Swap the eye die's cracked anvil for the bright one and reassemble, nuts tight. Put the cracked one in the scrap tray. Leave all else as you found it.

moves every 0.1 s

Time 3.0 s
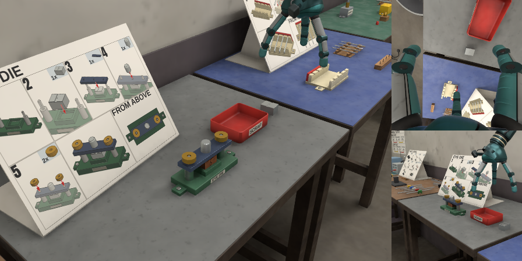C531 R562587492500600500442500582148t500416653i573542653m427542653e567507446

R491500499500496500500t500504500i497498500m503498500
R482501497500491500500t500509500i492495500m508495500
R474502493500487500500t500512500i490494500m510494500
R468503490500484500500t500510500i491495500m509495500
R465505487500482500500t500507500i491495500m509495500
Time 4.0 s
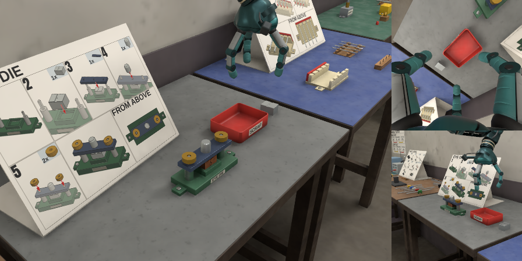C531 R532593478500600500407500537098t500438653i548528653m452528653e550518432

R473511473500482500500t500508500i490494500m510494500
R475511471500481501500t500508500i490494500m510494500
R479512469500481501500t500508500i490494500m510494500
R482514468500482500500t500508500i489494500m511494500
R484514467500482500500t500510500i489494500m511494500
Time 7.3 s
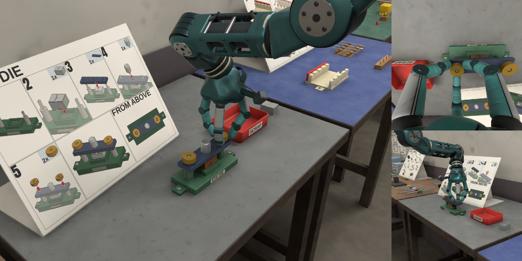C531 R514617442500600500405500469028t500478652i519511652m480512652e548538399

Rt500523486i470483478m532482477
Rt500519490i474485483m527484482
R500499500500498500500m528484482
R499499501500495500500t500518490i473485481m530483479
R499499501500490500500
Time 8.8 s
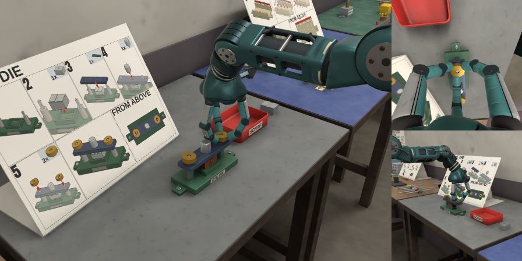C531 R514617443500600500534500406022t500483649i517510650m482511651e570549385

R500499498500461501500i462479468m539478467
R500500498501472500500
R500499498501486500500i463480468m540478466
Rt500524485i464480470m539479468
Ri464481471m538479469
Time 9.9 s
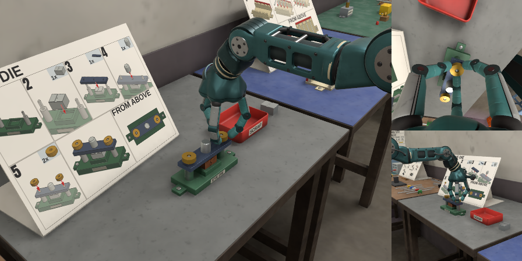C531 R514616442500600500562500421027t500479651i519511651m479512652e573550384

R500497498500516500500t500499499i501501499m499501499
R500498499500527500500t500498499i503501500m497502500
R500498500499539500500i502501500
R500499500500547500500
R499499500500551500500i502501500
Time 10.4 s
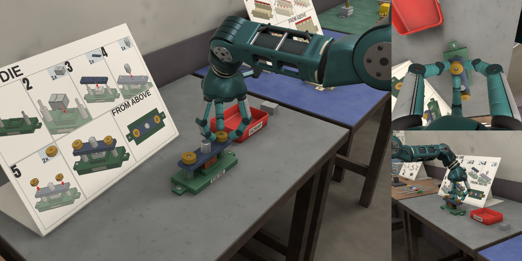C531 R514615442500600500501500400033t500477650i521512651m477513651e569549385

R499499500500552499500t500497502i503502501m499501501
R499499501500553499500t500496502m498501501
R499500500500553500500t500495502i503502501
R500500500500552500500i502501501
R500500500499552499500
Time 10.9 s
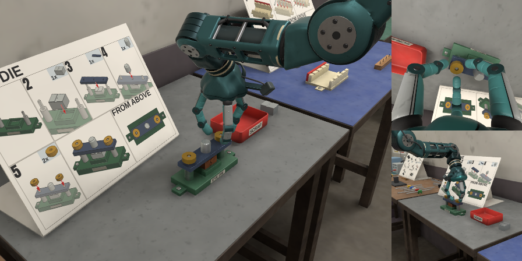C531 R514615442499600501417500444040t500472652i525514652m475514652e554543394

R500500501499552500500t500499501
R500500501499552500500
R500500500499552500500
R500499500499553500500
R500499501499552500500
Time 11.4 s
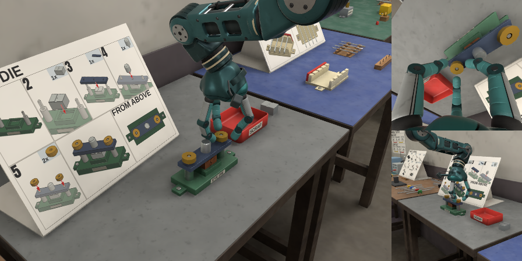C531 R514615442500600500408500539041t500471653i525514652m475514652e544533407

R500500501500552500500
R500500500500552500500
R501500500499552500500
R501499501500552501500
R501500500500552501500
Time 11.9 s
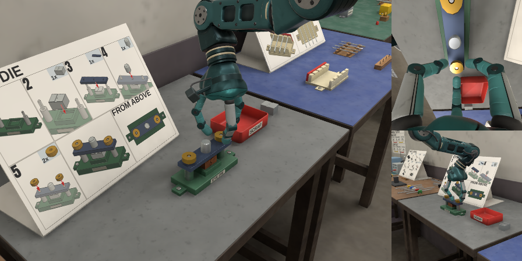C531 R514615442500600501482500598041t500471653i525514652m475514652e550533413

R500500500500552501500
R500500500500552500500
R500501500500553500500
R501502500500553501500
R501502499500552501500
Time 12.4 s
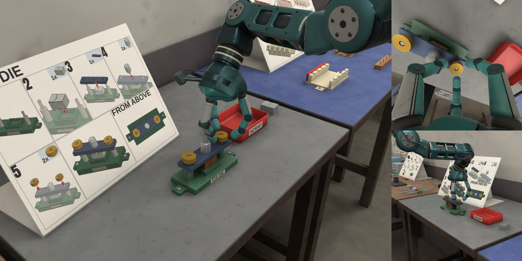C531 R514615442500600500572500569041t500471653i525514652m475514652e563542403

R501502499500552500500
R501502500501552500500
R500502500501552500500
R500502499501552500500
R500502499501549500500
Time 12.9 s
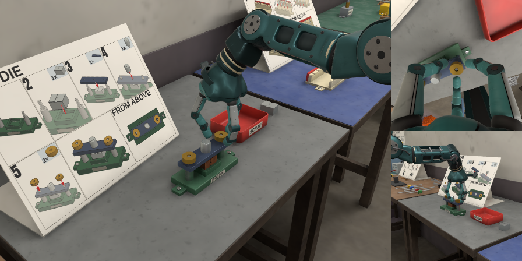C531 R514616442500600499598499479041t500471653i525514652m475514652e572549389

R500502500501540500500
R499502500501529500500
R499501500501515500500
R500501500
hold
hold
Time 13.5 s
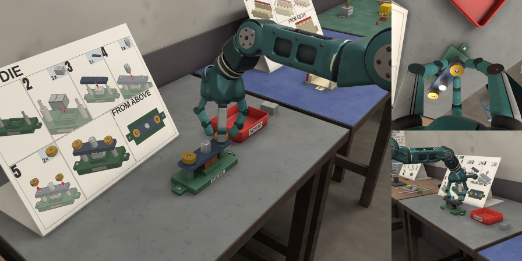C531 R514617442500600500584500446041t500471653i525514652m475514652e574550385

hold
Rt500505500i497498500m503498500
R501500500500499500500t500510500i492496500m508495500
R501500500500498500500t500504498i495497498m505497498
R500500500500496500500t500515493i481489490m519489490
R500500500500486500500t500501500i498499500m502499500
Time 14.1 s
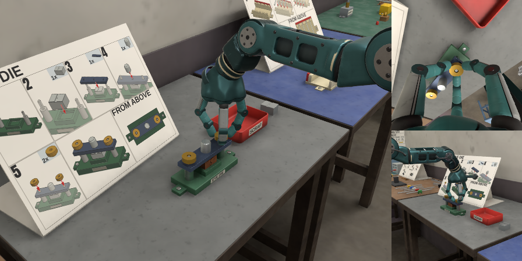C531 R514617442500600500587500451024t500479651i517510650m482510650e574550385

R500500500500475500500t500501500i499499500m502499500
R500499500500462500500t500514493i483490491m518489490
R501500500500453500500t500528483i467481475m533481474
R500500500499449500500t500533479i463478468m537478468
R500500500499448500500
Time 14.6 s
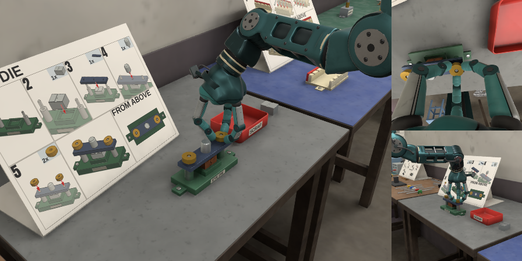C531 R514617442500600500596500528022t500480651i517510650m484509650e570547393

R500499500500447500500t500531480m536479470
R501499500500447500500
R500499500500448500500
R500499500499448499500
R500499500499448499500
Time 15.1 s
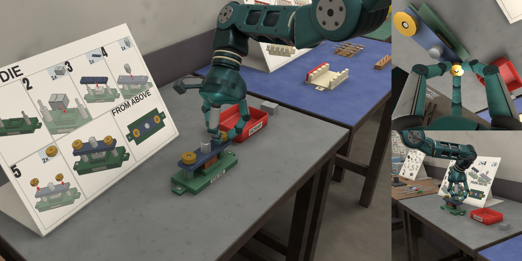C531 R514617442500600500529500596022t500480650i517510650m484509650e559539408

R500499500500448500500
R500499500500448500500
R500499500500449499500
R500499500500449499500
R501499500500448500500
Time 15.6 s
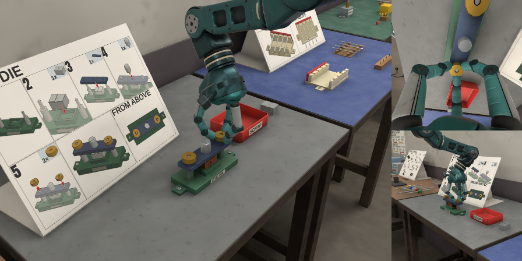C531 R514617442500600500437500578022t500480650i517510650m484509650e545529414

R501499500500448500500
R500499500500448500500
R500499500500448499500
R500499500501448500500
R501499500501448500500
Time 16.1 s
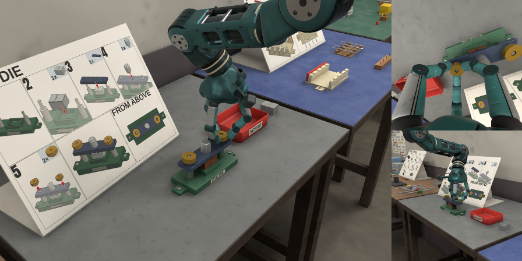C531 R514617442499600499400499491021t500481650i517510650m484509650e545534405

R500499500501448500500
R500499500501448500500
R501499500501448500500
R501499500501448500500
R501499500500448500500
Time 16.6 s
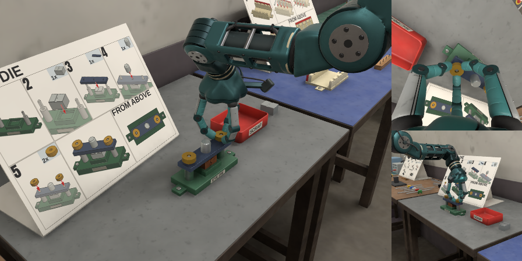C531 R514617442500600500453500412021t500481650i517510650m484509650e558545391

R501499500500448500500
R501500500500448501500
R501500500500449501500
R501499500500451501500t500529481m536480470
R501499500500458501500
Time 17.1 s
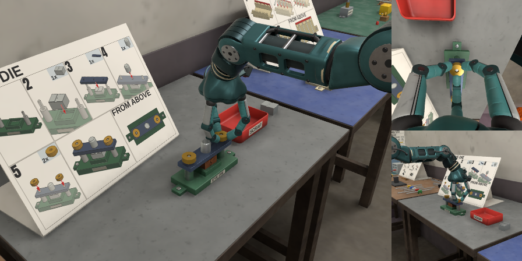C531 R514617442501600500544499410021t500481650i516509650m484509650e571549385

R501500500500468501500
R501499500500481501500
hold
hold
hold
Rt500517491i477487485m523488486
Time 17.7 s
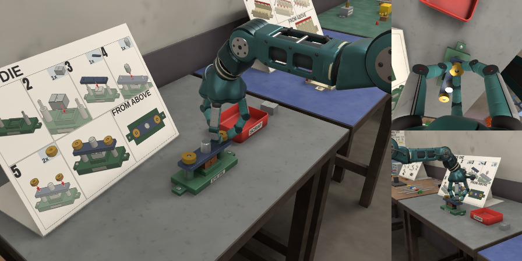C531 R514617442500600500564500423021t500481650i516509650m484510650e573550384

R501498500500501500500t500502499i497498499m503499499
R501497500500502500500t500499500i501500500m499500500
R500497500499505500500t500499500i501501500
R500497500499514500500t500499499i501501499m500500499
R500497500499524500500t500498499i501501499m499500499
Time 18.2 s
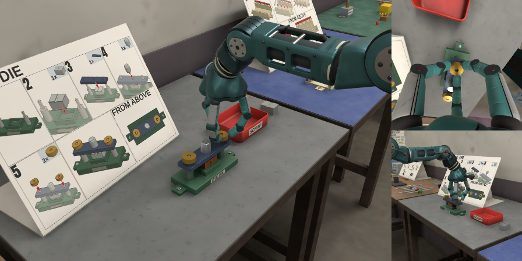C531 R514616442500600500552500414027t500478650i518511650m480511651e573550384

R500498499499535500500t500497500i503502500m499501499
R500499499500545500500t500498500i502501500
R499500500500550500500i502501500m498501500
R499500500500552500500t500498501i503502501m497502501
R500500500500553499500t500496502i504502502m496502502
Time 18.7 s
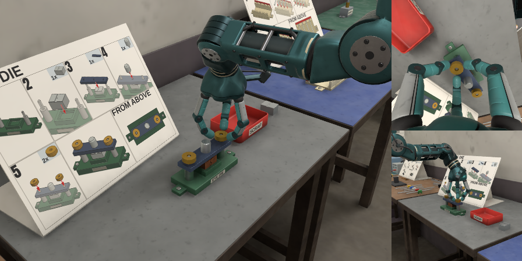C531 R514615442499600500467500405034t500475651i522513651m478513651e564547387

R500500500500552499500t500496502i504502502
R500500500499552500500t500497501
R500500500499552500500
R500500500499553499500m499501500
R500500500499552499500
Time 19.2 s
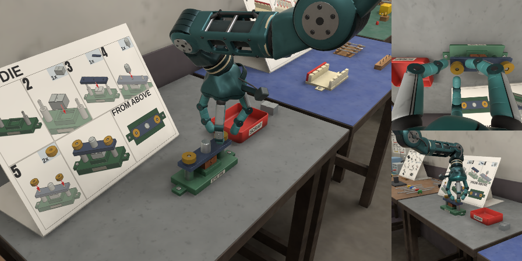C531 R514615442500600500403500475040t500471652i525514652m475514652e549539399

R500500500499552500500
R500500500499553500500
R500499501500553500500
R500499501500552500500i501501500
R500500500499552500500
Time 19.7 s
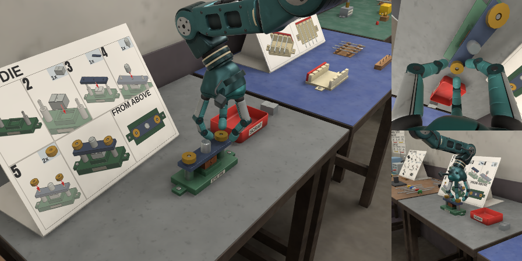C531 R514615442500600501426500567041t500471652i525514652m475515652e544531411

R500500500499552501500
R500500501500552501500
R501500500500552500500
R501500500500552500500
R501500500500552501500
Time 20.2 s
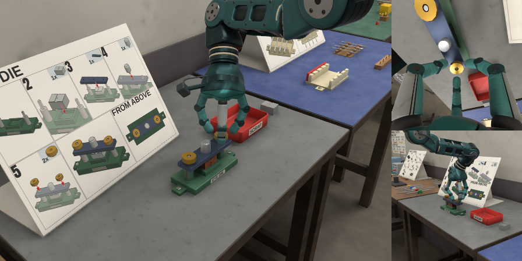C531 R514615442501600500515500599042t500471652i525515652m475515652e554536411

R501500500500552501500
R501501500500552500500
R500501500500552500500
R500502499501552501500
R501502499501552500500
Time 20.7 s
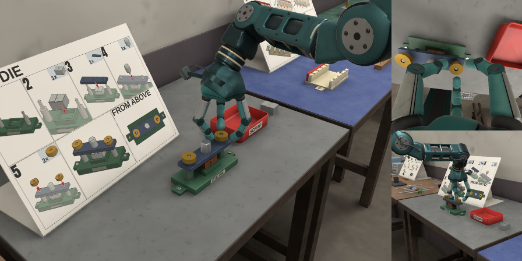C531 R514616442501600500591500542042t500471652i525515652m475515652e567545398

R501502499500552500500
R500502500501552500500
R500503500501551500500
R500502500501543500500
R500502500501533500500
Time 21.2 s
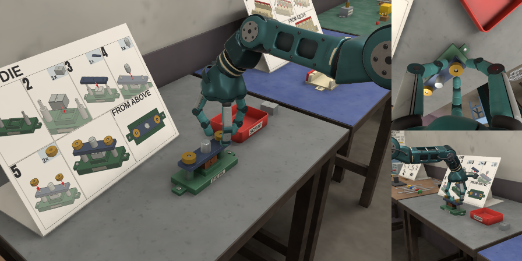C531 R514616442500600499590500456042t500471652i525515652m475515652e573549386

R499501500501519500500
hold
hold
hold
Rt500504500i496498500m504498500
R501500500500499500500t500509500i491495500m509495500
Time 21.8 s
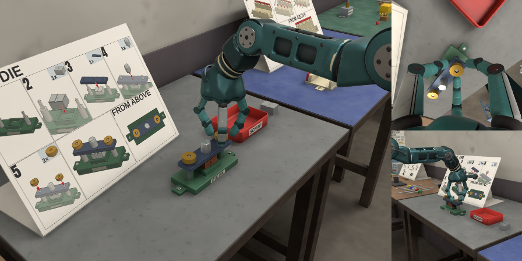C531 R514617442500600500584500446038t500473652i524514652m476514652e574549385

R501500500500498500500t500503499i495497498m505497498
R500500500500496500500t500514494i481489490m519489490
R500500500500486500500t500499500i498499500m499500500
R500500500500475500500t500501500i499499500m502499500
R500500500500462500500t500514494i483490491m518490490
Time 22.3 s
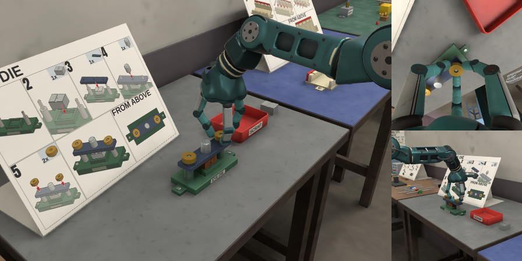C531 R515617442501600500596499472026t500477651i518510651m482511651e573549386

R500500500500453500500t500527484i468481475m533481475
R500499501499449500500t500532479i463479468m537479468
R500499501499448500500t500531480i464479469m536479470
R500499500500447500500
R500499500500448500500t500530482
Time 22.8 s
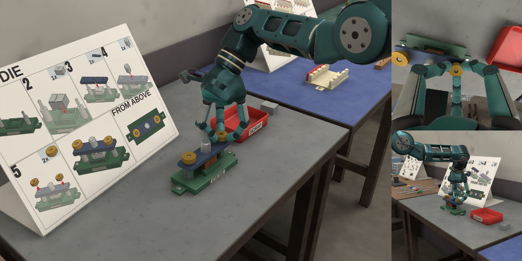C531 R514617442500600501577499563022t500479650i516509650m484509650e566545399

R500499500499448500500
R500499500499448500500
R500499500500448500500
R500499499500448500500
R500499499500448499500
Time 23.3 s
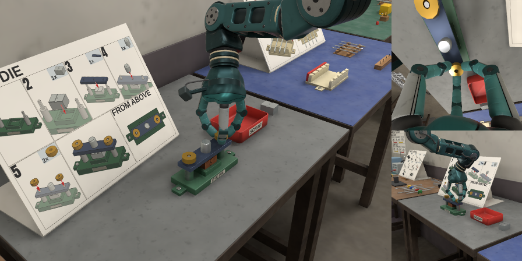C531 R514617442499600501491499600022t500480650i516509650m484509650e553535412

R501499500500448499500
R501499500500448499500
R501499499500448499500
R501499499500448500500
R501499500500448500500
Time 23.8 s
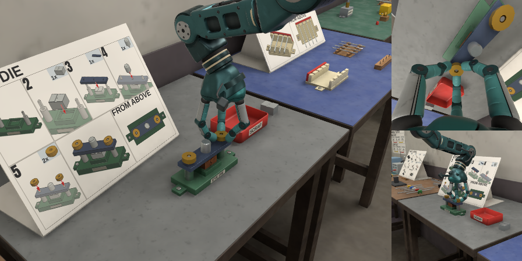C531 R514617442499600500412500547022t500480650i516509650m484509650e543530412

R501499500500448500500
R501499500501448500500
R501499500501448500500
R501499500501448500500
R501499500501448500500
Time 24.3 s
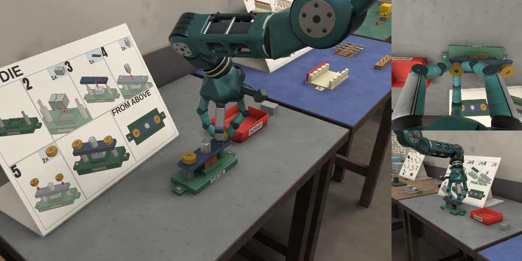C531 R514617442500600499412500453021t500480650i516509650m484509650e549539399

R501499500501448501500
R501499500501448501500
R501499501501448501500
R501499501501447501500
R501499501500447501500
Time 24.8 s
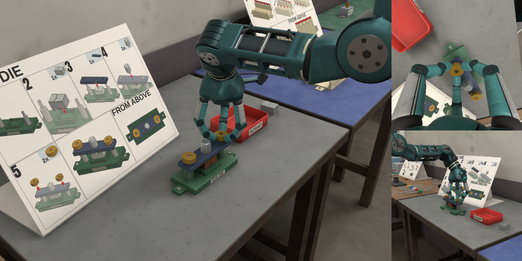C531 R514617442501600499490499400021t500480650i516509650m484509650e563547388

R501499501500449502500
R501499501500451502500
R501499501501458502500
R501499501501467502500
R500499501501481502500
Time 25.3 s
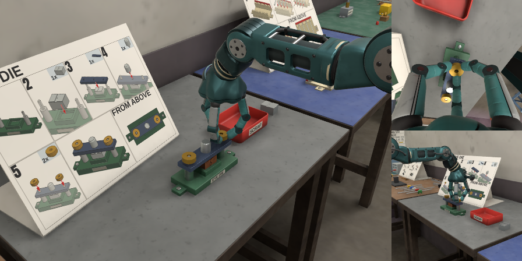C531 R514617442501600500561499421021t500480650i516509650m484509650e573549384

hold
R500498501500499501500
hold
R500499501
Rt500524487i470482477m530483478
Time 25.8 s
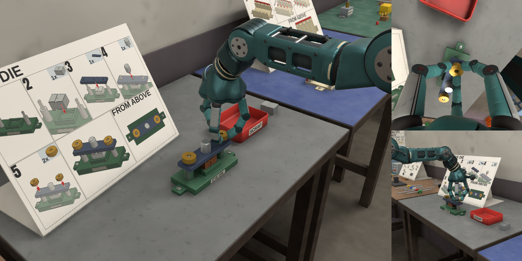C531 R514617442501600500564500423021t500480650i516509650m484509650e573550384

R500498501t500510496i487492493m513493494
R500497501500501501500t500499500i500500501m500500501
R500497501500502501500t500499500i501500500m499500500
R500497501500504501500t500499499i501501499m499500499
R500496501500512501500t500499499i502501499m500500499
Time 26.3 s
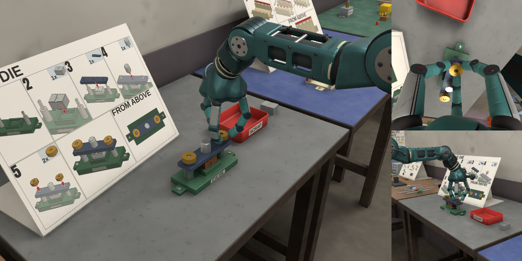C531 R515616442501600500560500420027t500477650i518510650m480511651e573550384

R500496500500523501500t500497500i502501500m499501499
R499497500500535501500i502501500
R499499500500544500500m500500499
R499500500500550500500t500501500
R498500500500552500500
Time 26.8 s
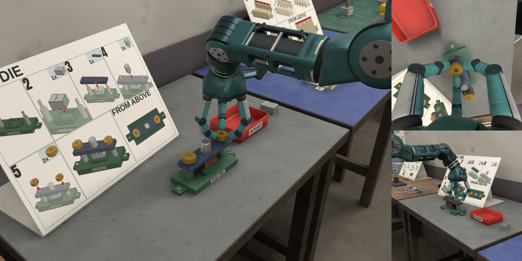C531 R515615442500600500488500401031t500475650i519511650m479512650e567548386

R498500501500553500500
R499500500500553500500i501501500
R500500500500553499500t500497501i504502501m497502501
R500499500499552499500
R500499500499552500500t500496502i504502502m497502502
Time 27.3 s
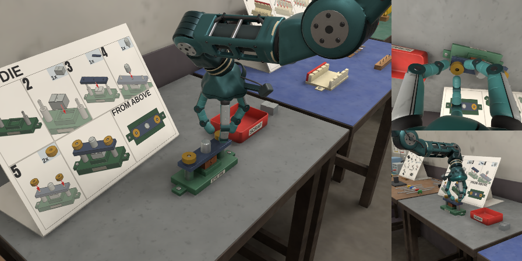C531 R514615442500600500411500455036t500474651i523513651m477513651e552541396

R500500500499553500500t500497501m497501501
R500500500499552500500i502501501m498501501
R500499501500552500500
R500499501500553500500t500499500
R500500500499553500500
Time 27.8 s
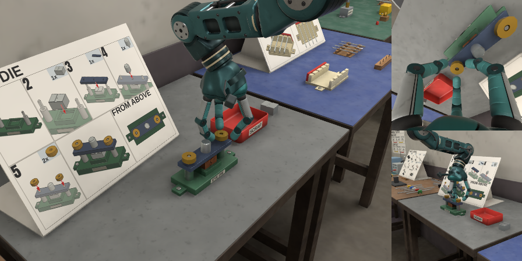C531 R514615442500600501414500551041t500471652i525514652m475514652e544532409

R500500500499552500500
R500500501500552501500
R500500501500552501500
R501500500500552501500
R501500500500552501500i501500500
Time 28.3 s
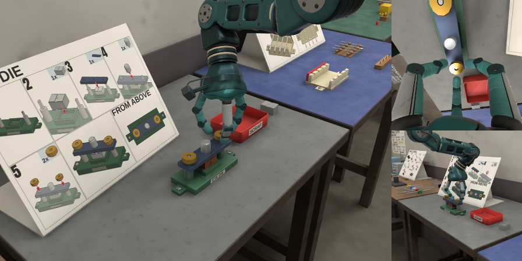C531 R514615442500600501494499600041t500471652i525514652m475514652e551534412

R501500499500553500500
R501500500500553500500
R501501500500552501500
R501501500500552501500
R500501500500552500500
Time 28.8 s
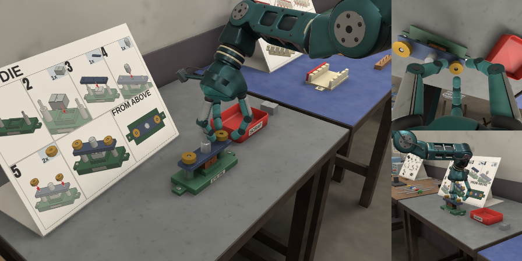C531 R514615442501600500581500559042t500471652i525515652m475514652e565544401

R500502499501552500500
R500502499501553500500
R500502500501552500500
R500502500501551500500
R500503499501544500500
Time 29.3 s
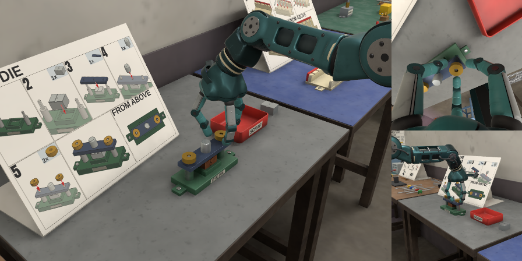C531 R514616442500600499594499467042t500471652i525515652m475514652e573549388

R500503500501535501500
R499501500501521501500
hold
R500500500
hold
Rt500501500i499499500m501499500
Rt500506500i494497500m506497500
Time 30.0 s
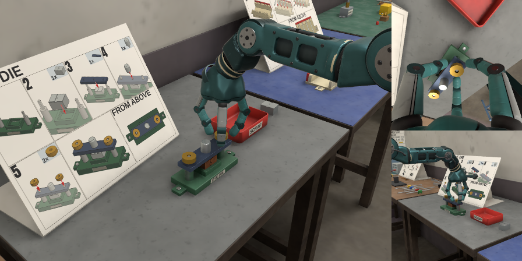C531 R514617442499600500583501444041t500471652i525515652m475514652e574550385

R501500500500499499500t500511500i490494500m509495500
R501500500500498499500t500507498i491495497m509495497
R500500500500497500500t500500501i499500500m501500500
R500501500500489500500t500504498i495497498m506497497
R500500500500477500500t500519492i479488488m522487488
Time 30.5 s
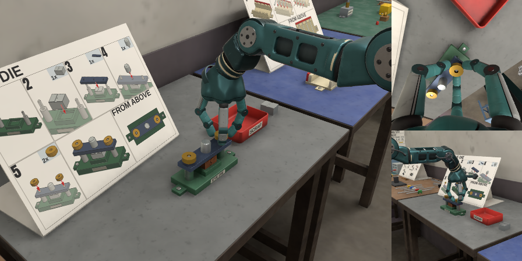C531 R514617442500600500587500452028t500477652i519511652m481511652e574549385

R501500500500464500500t500531482i464479473m536479472
R501500500499454500500t500534478i461477466m540477465
R500499500499449500500m539478466
R500499500500448500500
R501499500500448500500
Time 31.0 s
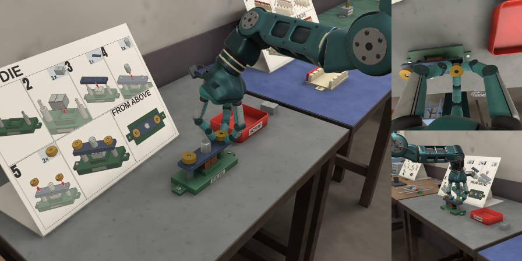C531 R514617442500600500595500532022t500480651i516509651m483510651e569547395

R501499500499448500500
R501499500499448500500
R501499500500448500500
R501499500500448499500
R501499500500448499500
